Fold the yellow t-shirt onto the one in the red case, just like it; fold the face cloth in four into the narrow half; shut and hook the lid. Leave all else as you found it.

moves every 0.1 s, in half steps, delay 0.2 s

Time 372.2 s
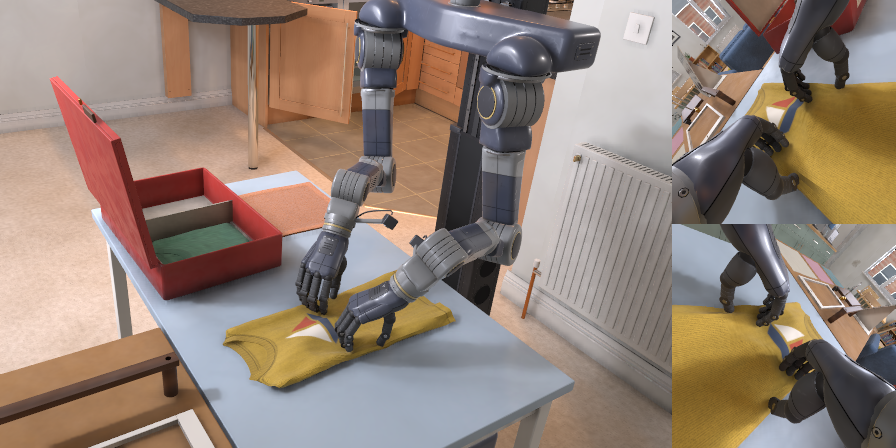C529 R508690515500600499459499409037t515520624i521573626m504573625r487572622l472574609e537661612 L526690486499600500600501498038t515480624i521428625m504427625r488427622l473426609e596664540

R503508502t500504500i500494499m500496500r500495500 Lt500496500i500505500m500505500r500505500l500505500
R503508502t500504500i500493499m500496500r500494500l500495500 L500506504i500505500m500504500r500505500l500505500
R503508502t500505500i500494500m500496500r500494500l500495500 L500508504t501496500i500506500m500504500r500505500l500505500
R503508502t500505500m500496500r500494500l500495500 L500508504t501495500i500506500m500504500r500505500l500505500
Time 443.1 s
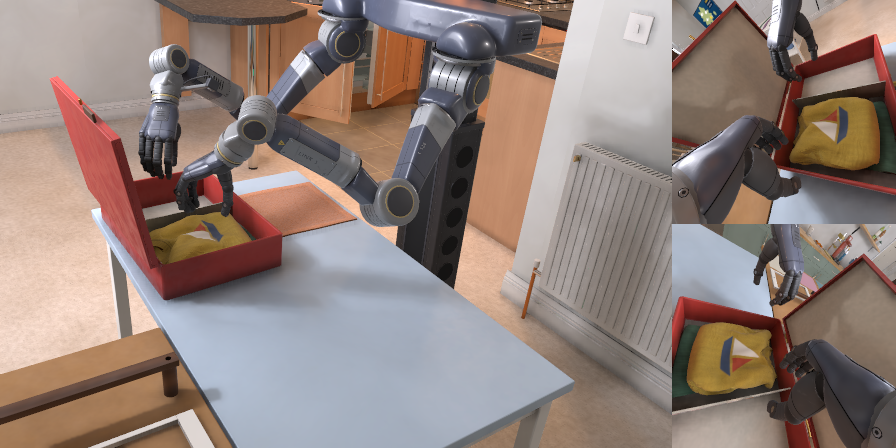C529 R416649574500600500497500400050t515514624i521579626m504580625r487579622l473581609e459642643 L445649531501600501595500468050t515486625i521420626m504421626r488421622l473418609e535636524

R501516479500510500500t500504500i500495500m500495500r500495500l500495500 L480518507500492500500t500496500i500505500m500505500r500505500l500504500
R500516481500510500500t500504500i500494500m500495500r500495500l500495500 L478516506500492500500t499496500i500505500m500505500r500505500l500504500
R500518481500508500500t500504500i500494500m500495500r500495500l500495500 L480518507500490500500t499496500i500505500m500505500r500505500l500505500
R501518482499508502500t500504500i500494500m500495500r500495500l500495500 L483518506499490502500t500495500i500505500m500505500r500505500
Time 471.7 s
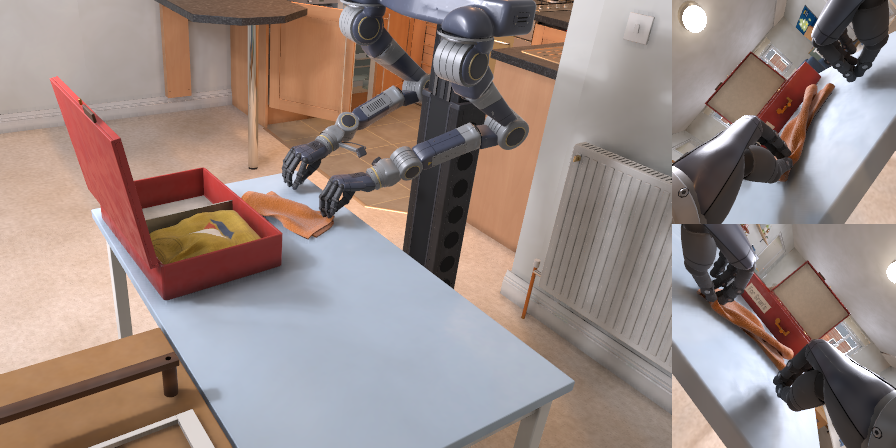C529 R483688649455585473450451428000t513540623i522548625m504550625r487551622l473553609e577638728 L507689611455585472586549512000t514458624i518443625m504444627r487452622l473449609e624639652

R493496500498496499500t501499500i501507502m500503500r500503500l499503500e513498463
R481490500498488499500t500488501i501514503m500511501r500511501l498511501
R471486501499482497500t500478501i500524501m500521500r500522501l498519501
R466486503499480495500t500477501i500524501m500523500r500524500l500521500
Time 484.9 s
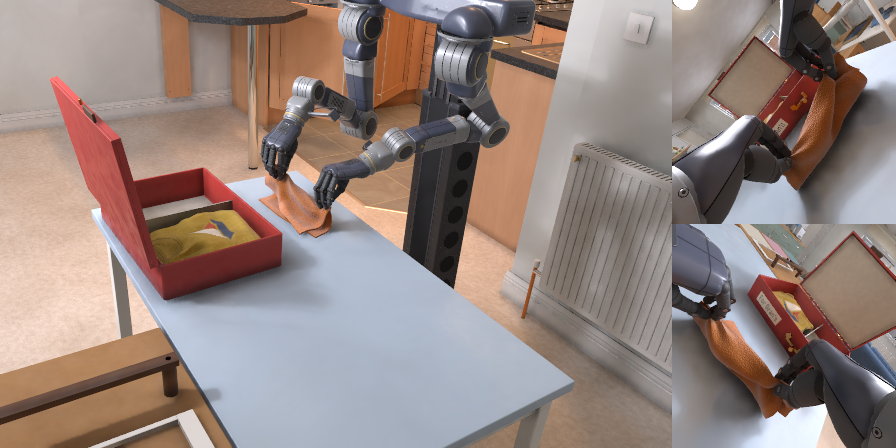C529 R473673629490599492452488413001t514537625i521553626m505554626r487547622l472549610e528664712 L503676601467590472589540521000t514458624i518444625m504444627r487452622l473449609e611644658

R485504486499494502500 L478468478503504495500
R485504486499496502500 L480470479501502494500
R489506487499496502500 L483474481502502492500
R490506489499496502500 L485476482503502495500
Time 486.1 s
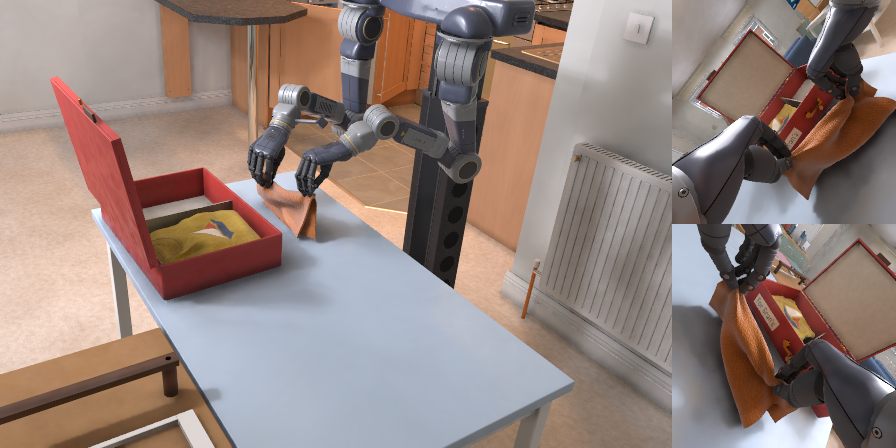C529 R467676623489599490459486410001t514537625i521553626m505554627r487547622l472549610e523664708 L494665592474594478594530518000t514458624i518444625m504445627r487452622l473449609e593660638

hold
hold
L503498502
hold
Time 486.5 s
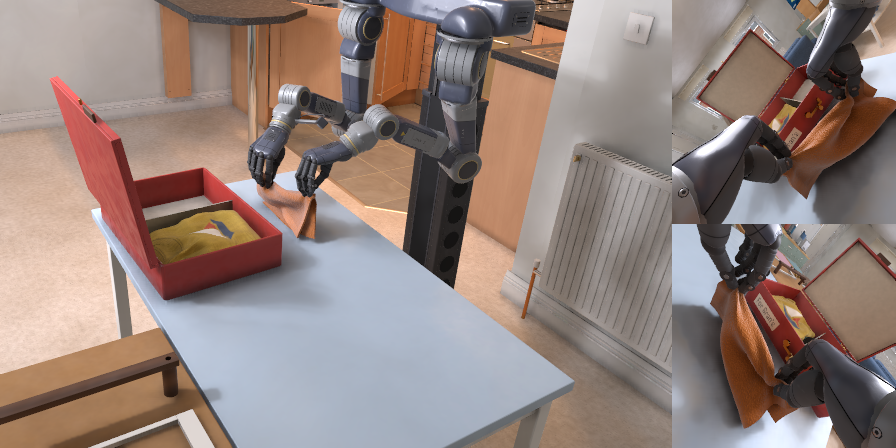C529 R467676623489599490459486410001t514537625i521553626m505554627r487547622l472549610e523664708 L494665592474594478594530518000t514458624i518444625m504445627r487452622l473449609e593660639

hold
hold
hold
hold
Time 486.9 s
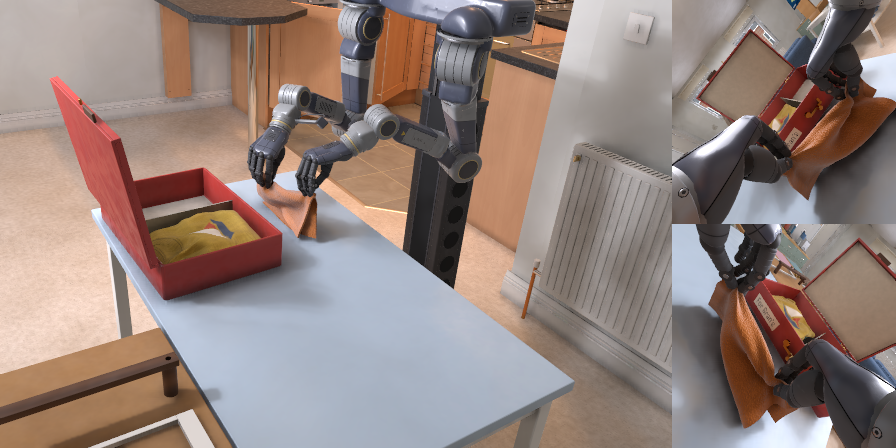C529 R467676623489599490459486410001t514537625i521553626m505554627r487547622l472549610e523664708 L495665592474594478594530518000t514458624i518444625m504445627r487452622l473449609e593660639

R501504494498500503500 L508502498499498502500
R504508486493500508500 L515506498
R506510485492500509500 L519508500499498502500
R507510488491500511500 L519510500498498503500
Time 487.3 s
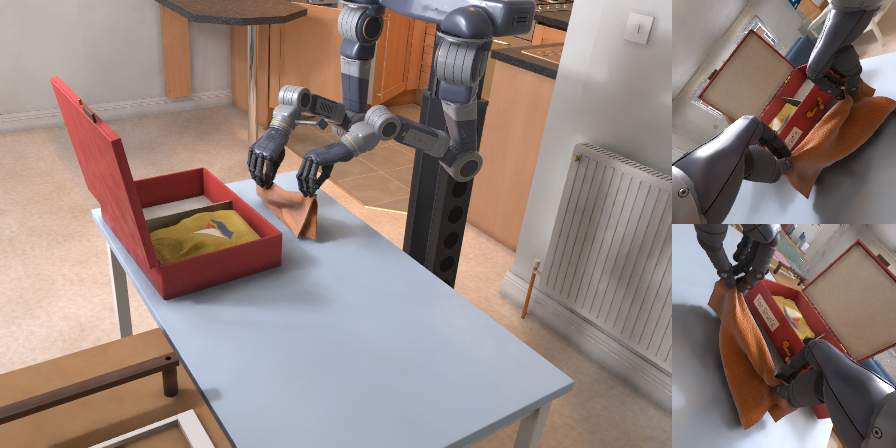C529 R467677621485598487459482410001t514537625i521553626m505554627r487547622l472549610e524664709 L496666592473594477593531519000t514458624i518444625m504445627r487452622l473449609e595658642

R505510491491500511500 L517510503
R504510493492500509500 L515510506499498502500
R504508498 L514512508499498502500
R505508503 L513514510498498503500
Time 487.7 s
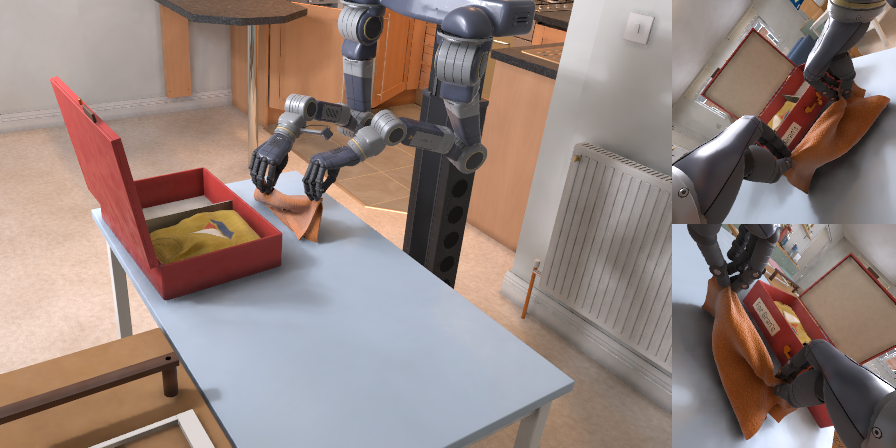C529 R468679619479596482461474412001t514537625i521553626m505554627r487547622l472549610e528664712 L499668592472593476592533520000t514458624i518444625m504445627r487452622l473449609e599655648

R506506506501502498500 L514516511498498503500
R508506507501504498500 L517518515498498503500
R509508508501504498500 L517518515e529478517
R511508509 L517518515499498502500e532480509
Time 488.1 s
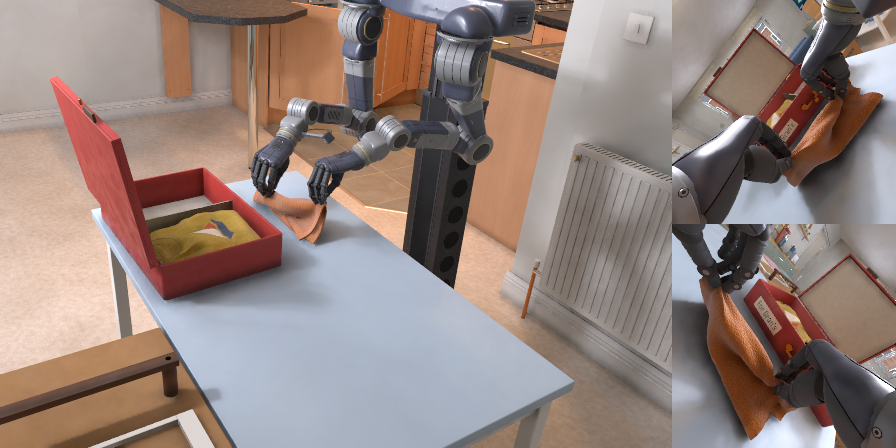C529 R469681620479596482459475412001t514537625i521553626m505554627r487547622l472549610e529664713 L502672595470592474591535521000t514458624i518444625m504445627r487452622l473449609e604650654

R513506510499502497500 L518518513498496503500
R513506510 L517520515
R512508512501502498500 L517518515499498502500
R513508510501504498500 L515518514498498503500
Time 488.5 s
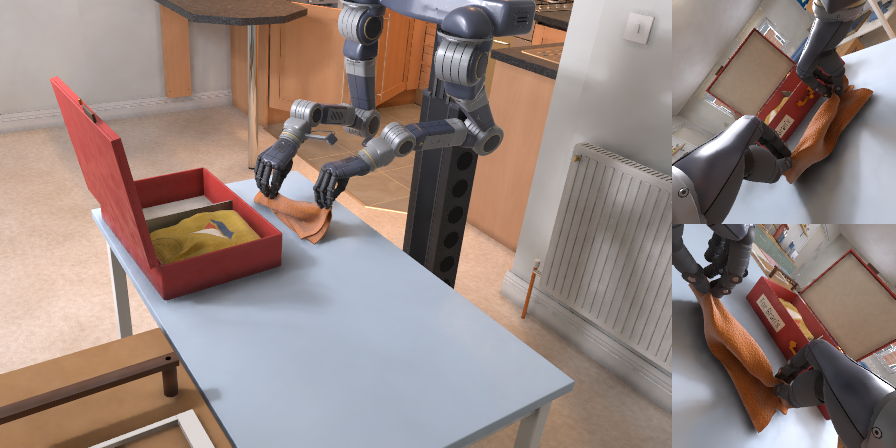C529 R471683622480596483457475413001t514537625i521553626m505554627r487547622l472549610e532663715 L506676598469591473590537522000t514458624i518444625m504445627r487452622l473449609e610645657

R513506510501504498500 L513518513498498503500
R511504509501502498500 L514516511499498502500
R509504508502502497500 L513514513501498503500
R509506508505502496500 L513512513501496503500
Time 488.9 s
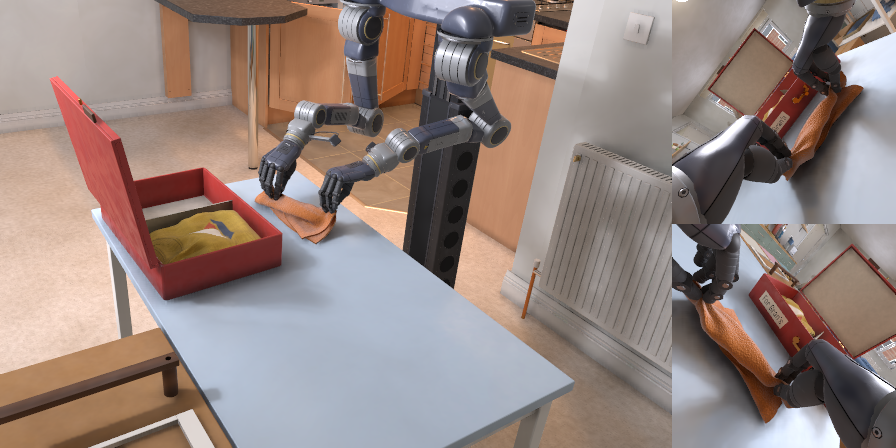C529 R473684624481597484455477414001t514537625i521553626m505554627r487547622l472549610e534662717 L509680600468590471589539523000t514458624i518444625m504444627r487452622l473449609e615641659

R509506508506502494500 L513512510499496502500
R509504508504502493500 L513512510498498503500
R508504507503504495500 L512512512
R508504507505504496500 L510512511501498503500
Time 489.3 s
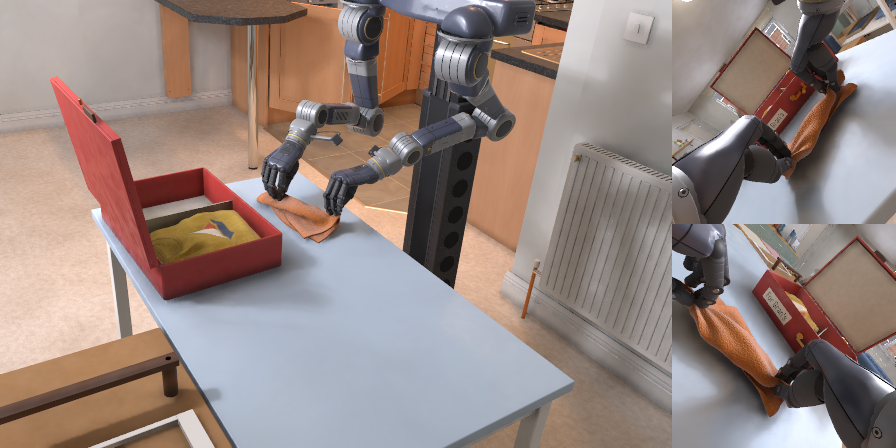C529 R476686626486598488452482414001t514537625i521553626m505554627r487547622l472549610e534662717 L512683603466589470587542525000t514458624i518444625m504444627r487452622l473449609e618637661

R509504508505502496500 L511510509
R508502507503502495500 L511510509499498502500
R508504507504502493500 L510510511499496502500
R508504507504502493500 L509510508499496502500
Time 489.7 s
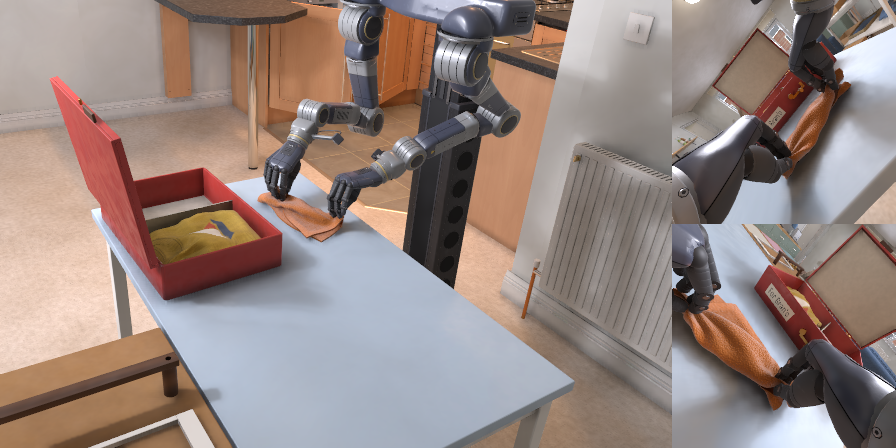C529 R477686627488599490450486414001t514537625i521553626m505554627r487547622l472549610e534662718 L513685605465589469586543526000t514458624i518444625m504444627r487452622l473449609e620634662

R508502507505502496500 L509510508501498503500
R508502507505502496500 L509508508501498503500
R507502504502502497500 L506504506499498502500
R503500502
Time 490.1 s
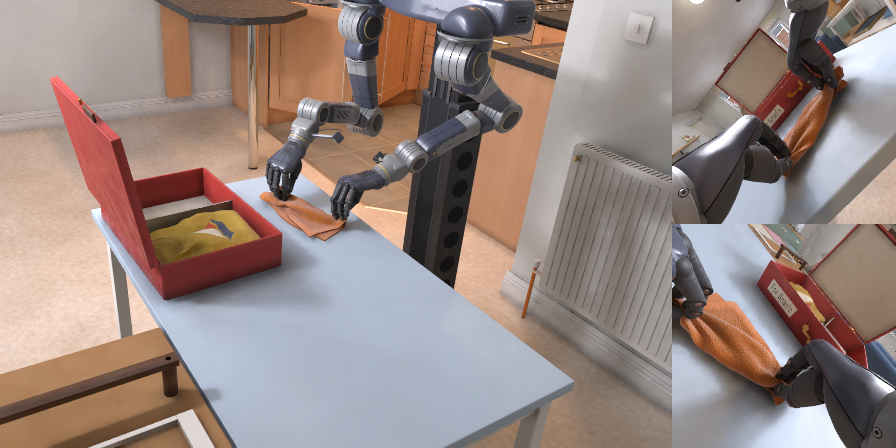C529 R479687629493600494448491415001t514537625i521553626m505554626r487547622l472549610e534663717 L515688606464588468585545528000t514458624i518444625m504444627r487452622l473449609e621631664

L500500500
hold
hold
hold
R501482494498496503500
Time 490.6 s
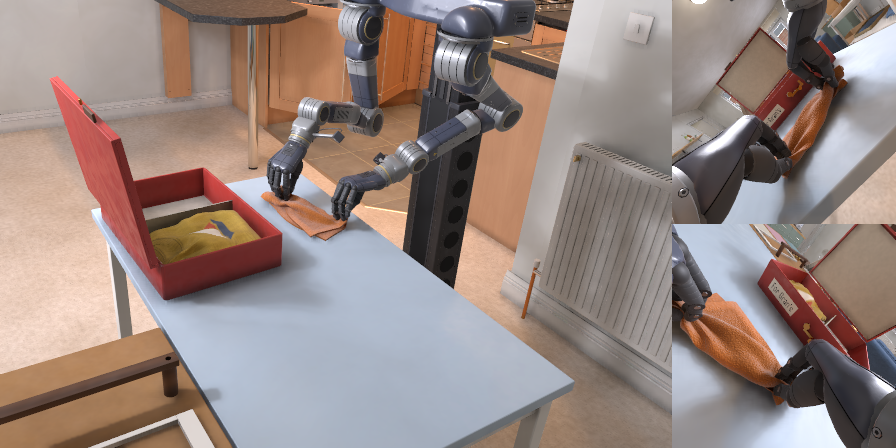C529 R479687629493600494448491415001t514537625i521553626m505554626r487547622l472549610e534663717 L515688606464588468585545528000t514458624i518444625m504444627r487452622l473449609e621631664

R501464487495494509500
R499460486494492510500
R500464488495492509500
R502470492493494508500
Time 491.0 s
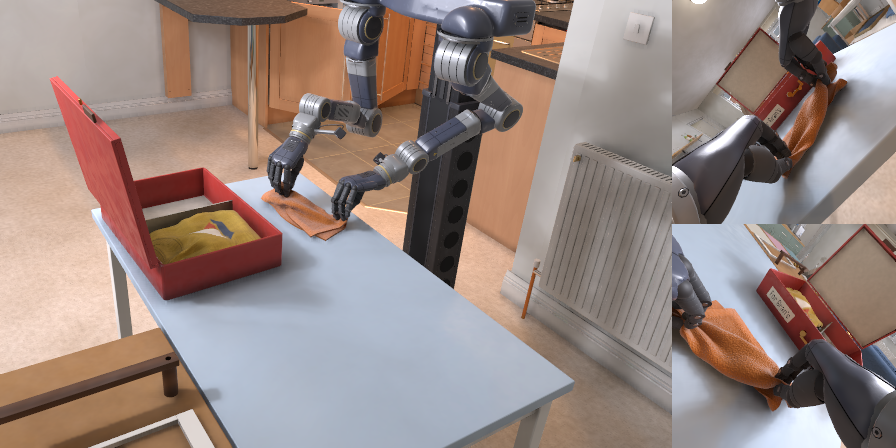C529 R479681626488599491452486413001t514537625i521553626m505554627r487547622l472549610e532663716 L515688606464588468585545528000t514458624i518444625m504444627r487452622l473449609e621631664

R504474493492492509500
R505480496494492510500
R504486498495492509500
R503490499495492509500
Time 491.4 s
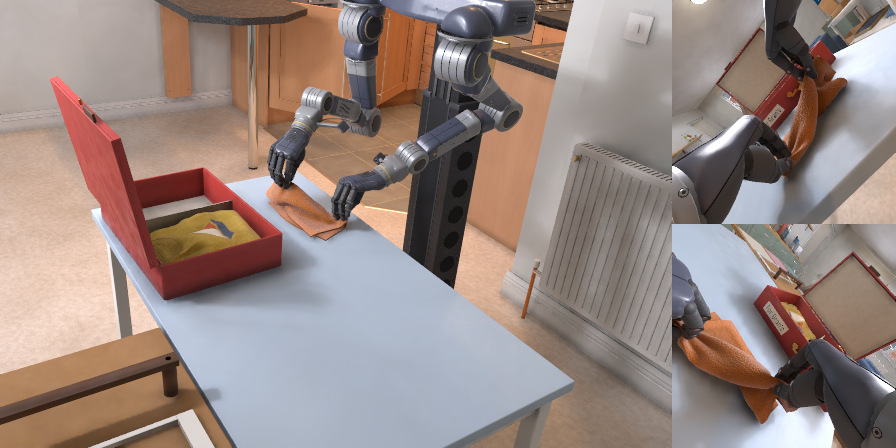C529 R479675625482597485458479412001t514537625i521553626m505554627r487547622l472549610e533663717 L515688606464588468585545528000t514458624i518444625m504444627r487452622l473449609e621631664

R502494501494494510500
R503502502493494508500
R504510505494494506500
R507516509496496507500
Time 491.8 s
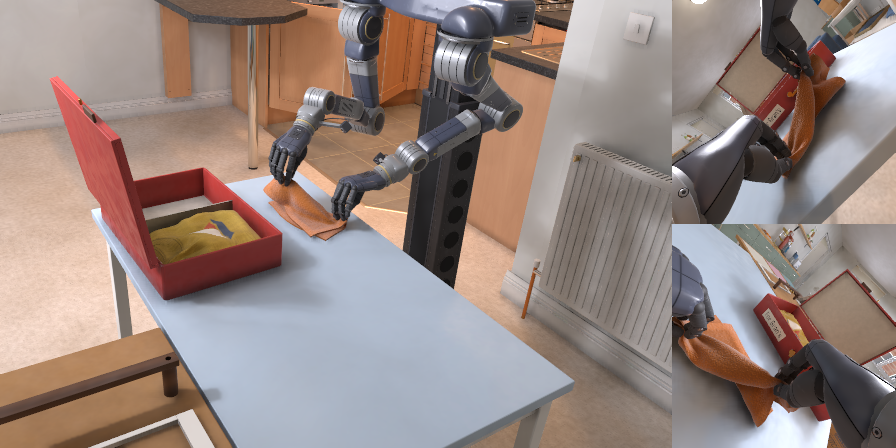C529 R479675624476595479465472410001t514537625i521553626m505554627r487547622l472549610e536662720 L515688606464588468585545528000t514458624i518444625m504444627r487452622l473449609e621631664

R507520511495496509500
R509520512495496509500
R510516515496496507500
R510510515
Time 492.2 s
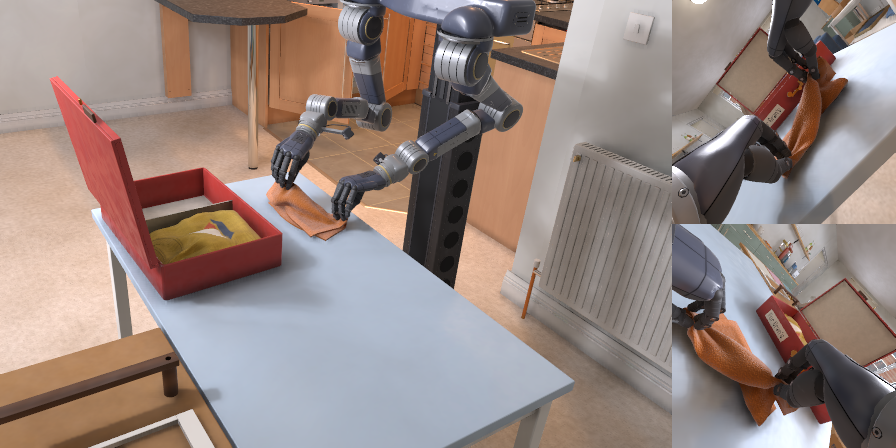C529 R481679627471593475470467411001t515538625i521553626m505554627r487547622l472549610e542659725 L515688606464588468585545528000t514458624i518444625m504444627r487452622l473449609e621631664

R509506512499500502500
R511504513
R511502516
R513502517
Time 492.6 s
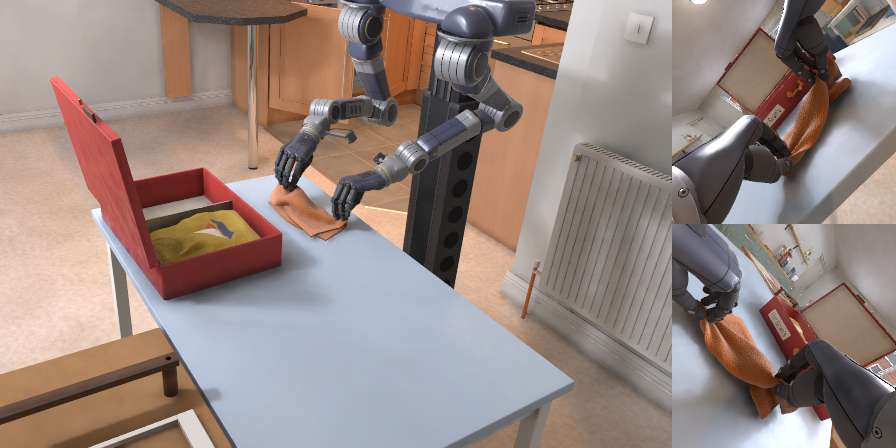C529 R483680629470592475471466411001t515538625i521553626m505554627r487547622l472549610e546657729 L515688606464588468585545528000t514458624i518444625m504444627r487452622l473449609e621631664

R516502516
R516502516
R514502515
R514502515
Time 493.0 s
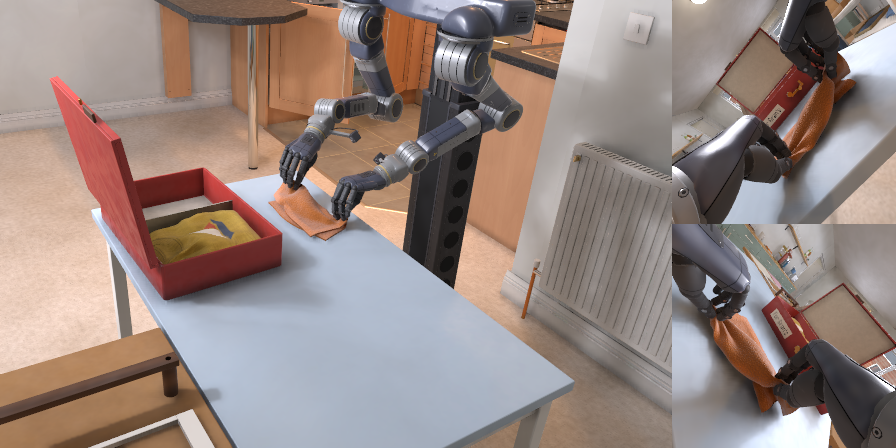C529 R486681634470592475471466411001t515538625i521553626m505554627r487547622l472549610e550654733 L515688606464588468585545528000t514458624i518444625m504444627r487452622l473449609e621631664

R514502515
R515504514
R513504513
R513504513501502498500
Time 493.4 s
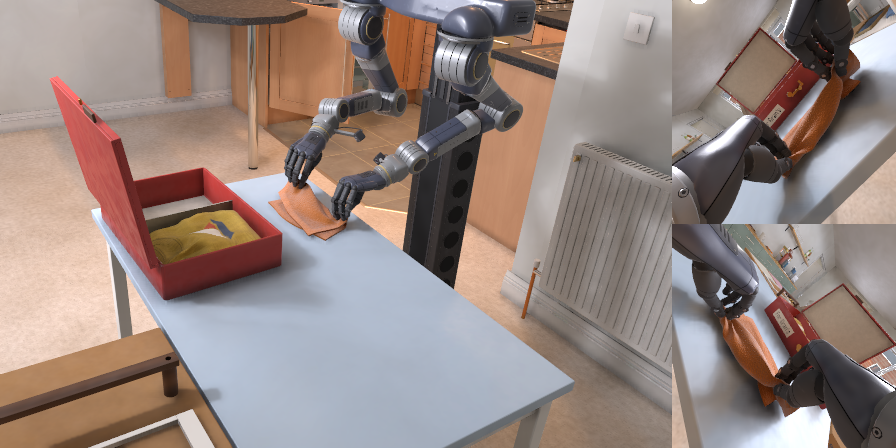C529 R489681637470592475471466411001t515538625i521553626m505554627r487547622l472549610e554651736 L515688607464588468585545528000t514458624i518444625m504444627r487452622l473449609e621631664

R513506513
R513506513
R513506513501500498500
R513506513
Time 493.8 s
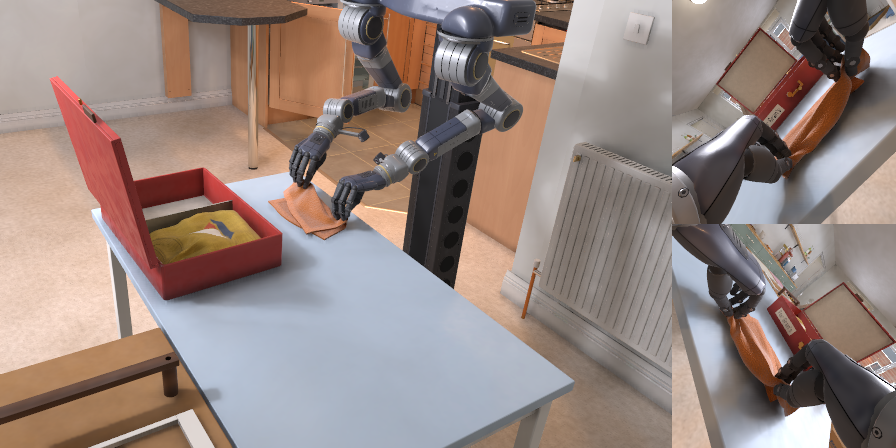C529 R492683640471592475470467411001t515538625i521553626m505554627r487547622l472549610e557648739 L515688607464588468585545528000t514458624i518444625m504444627r487452622l473449609e621631664

R513506513499502497500
hold
R502500501500500500500
hold
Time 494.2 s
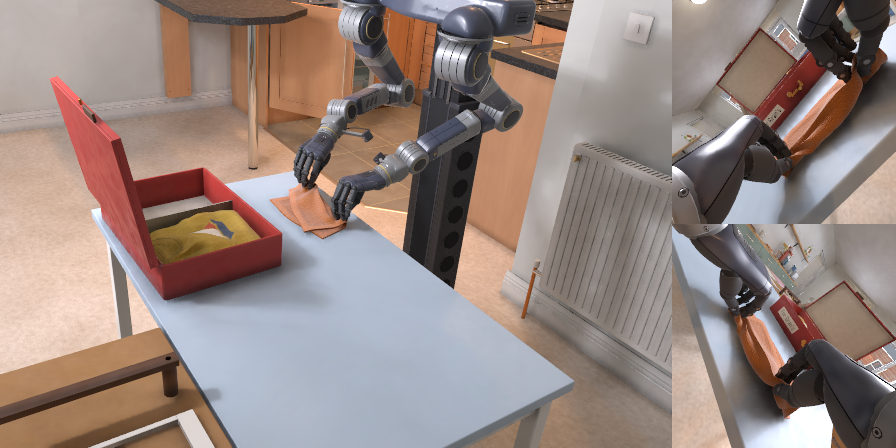C529 R494684642472593475469467411001t515538625i521553627m505554627r487547622l472549610e559646742 L515688607464588468585545528000t514458624i518444625m504444627r487452622l473449609e621631664

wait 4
R500502500
hold
hold
R500498500
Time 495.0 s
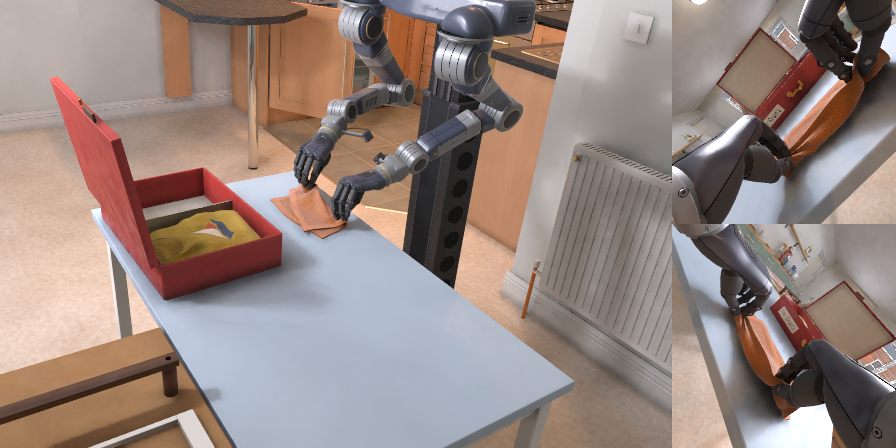C529 R494684642472593475469467411001t515538625i521553627m505554627r487547622l472549610e559646742 L515688607464588468585545528000t514458624i518444625m504444627r487452622l473449609e621631664

hold
R500500500502502497500
R502504501507506492500
R501506503509510489500
R502506504510510487500
R503506502511510486500
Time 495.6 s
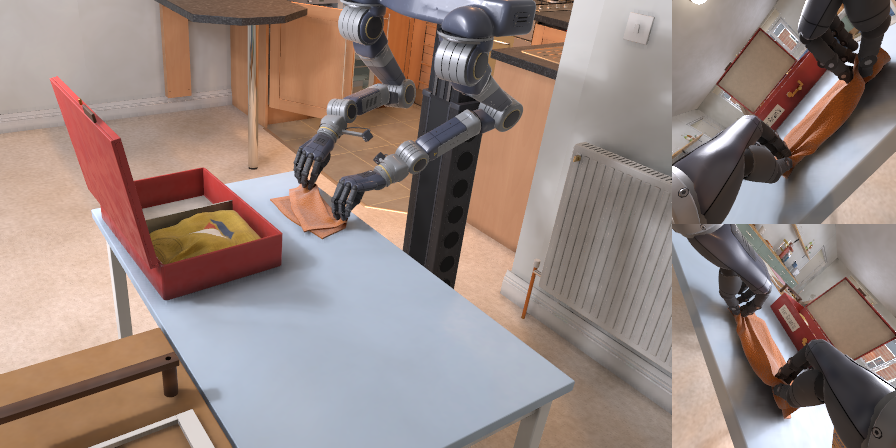C529 R494684642475595479465471411001t515538625i521553626m505554627r487547622l472549610e560647738 L515688607464588468585545528000t514458624i518444625m504444627r487452622l473449609e621631664

R502506501509510485500
R501506503508510486500
R501506503510510487500e499512474
R503506502510510487500
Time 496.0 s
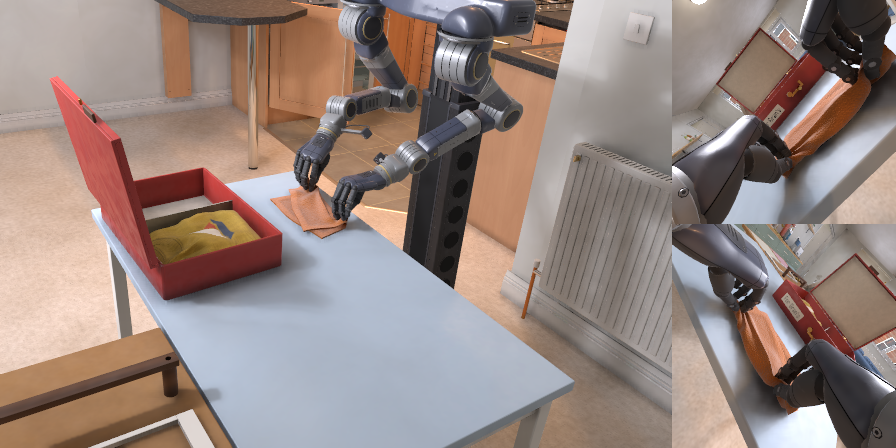C529 R495686643485598489454483413001t514537625i521553626m505554627r487547622l472549610e560649733 L515688607464588468585545528000t514458624i518444625m504444627r487452622l473449609e621631664

R502506501510510487500
R501506503511508486500
R501506503509508485500
R501506503506508490500
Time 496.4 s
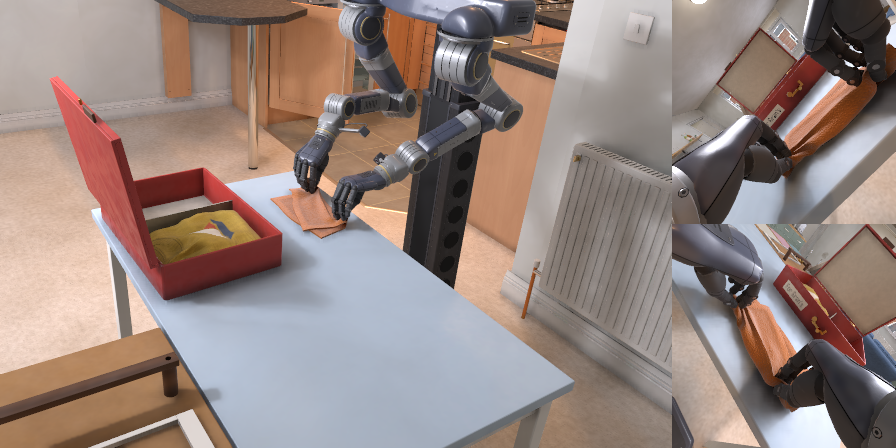C529 R496688643493600496447493415001t514537625i521553626m505553626r487547622l472549610e558653727 L515688607464588468585545528000t514458624i518444625m504444627r487452622l473449609e621631664

R502502501
hold
hold
hold
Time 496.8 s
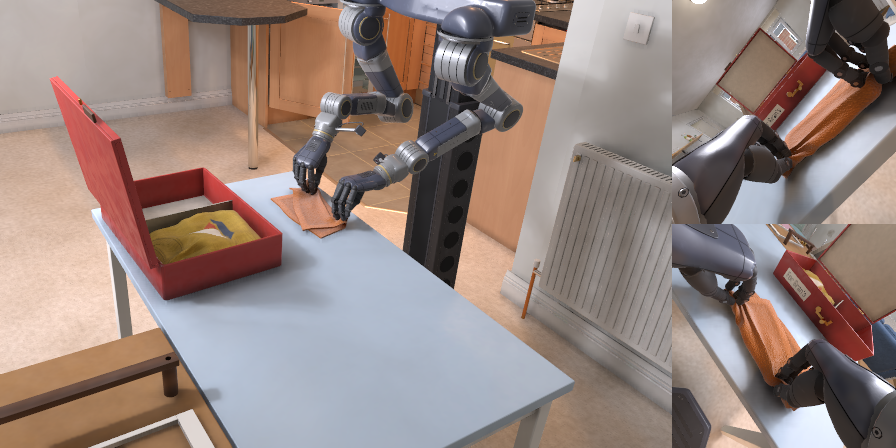C529 R496688644500600500443500418001t514537625i521553626m505553626r487547622l472549610e557654725 L515688607464588468585545528000t514458624i518444625m504444627r487452622l473449609e621631664

Rt504530486i498484493m500493496r500504501l499504500
Rt502507496i500504500m499507499r499516501l497514501
Rt501485499i500517499m499519499r500524501l499523501
Rt501480500i501520499m500517500r500521499l501518500
Rt500478501i500519498m500515500r501512499l502512499
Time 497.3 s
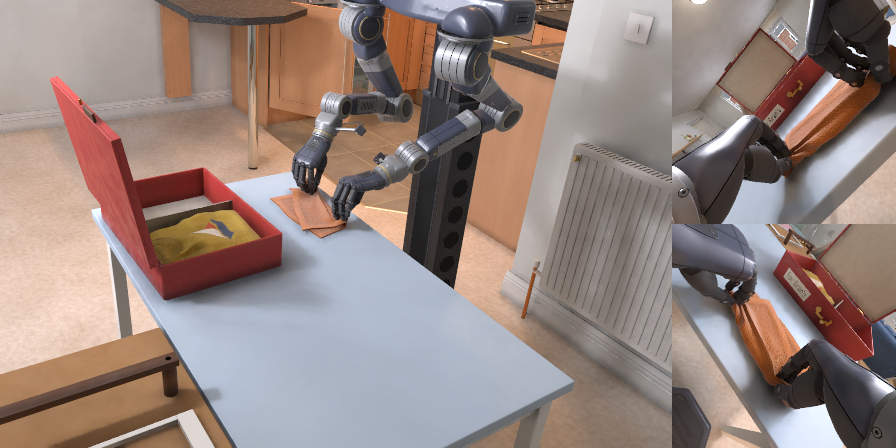C529 R496688644499600500443500418007t515537624i521559627m504561625r486561623l470562611e557654726 L515688606464588468585545528000t514458624i518444625m504444627r487452622l473449609e621631664

Rt500490500i500508499m500506500r501506499l502507499
Rt500498500
hold
hold
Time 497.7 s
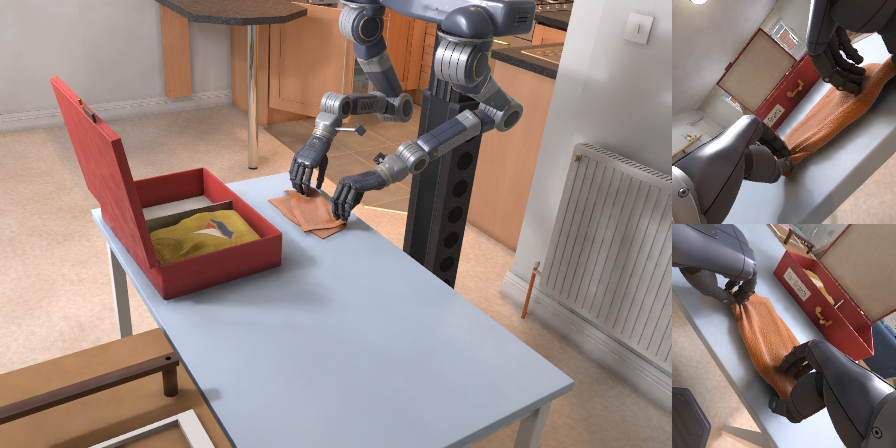C529 R496688644499600500443500418041t515518625i521575625m504574625r488575622l473576610e557654726 L515688606464588468585545528000t514458624i518444625m504444627r487452622l473449609e621631664

Rt500501500
R498500499
R498502496
R499502495
R497502493
R496502495
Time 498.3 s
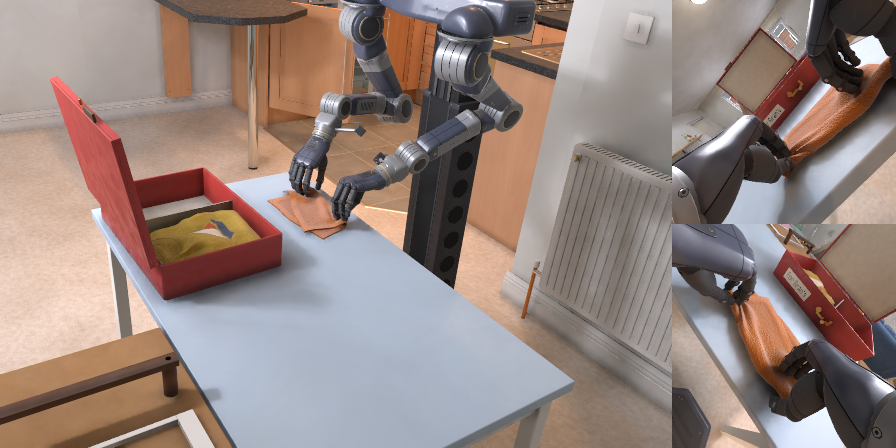C529 R496689643499600500443500418040t515519625i521575625m504574625r488575622l473576610e556654725 L515688606464588468585545528000t514458624i518444625m504444627r487452622l473449609e621631664

R496502495
R497502493
R497500493
R496500495
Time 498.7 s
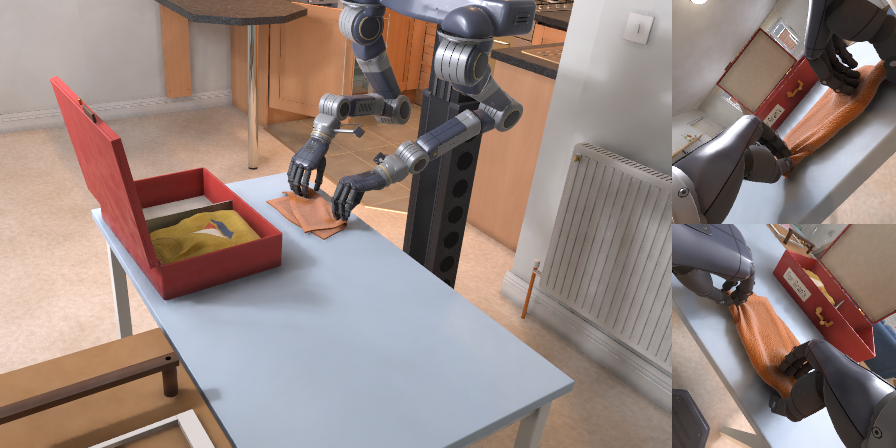C529 R495689642499600500444500417040t515519625i521575625m504574625r488575622l473576610e554655724 L515688607464588468585545528000t514458624i518444625m504444627r487452622l473449609e621631664

R498502496
R498500496
R497500493
R497502493
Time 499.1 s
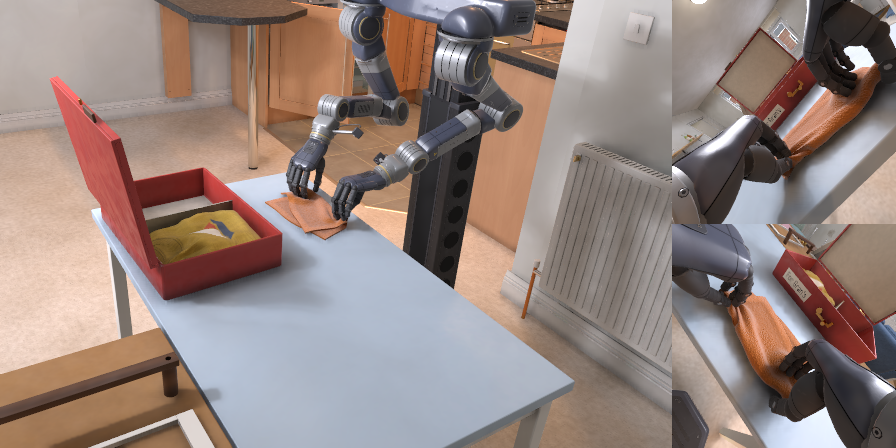C529 R494689641499600500443500418040t515519625i521575625m504574625r488575622l473576610e553656723 L515688606464588468585545528000t514458624i518444625m504444627r487452622l473449609e621631664

R496502495
hold
Ri500499501m501501500
hold
